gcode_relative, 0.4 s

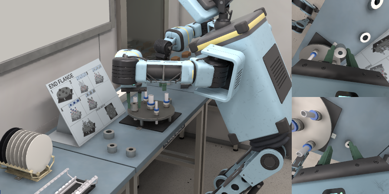R 458 -160 115, 0 1 -100, 63 -78 -1, 53. L 448 171 138, 0 0 -100, 88 48 0, 34. Base. Camera -411 1769 908, 42 -83 -37, -90 -45 -1

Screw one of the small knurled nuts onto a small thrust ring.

T1 G91 G1 X-8.6 Y-43.1 Z-43.8 A0.3 B-0.3 C10.7 S52.5
T2 G91 G1 X-30.2 Y-64.6 Z13.8 A0.1 B-0.4 C17.2 S24.9
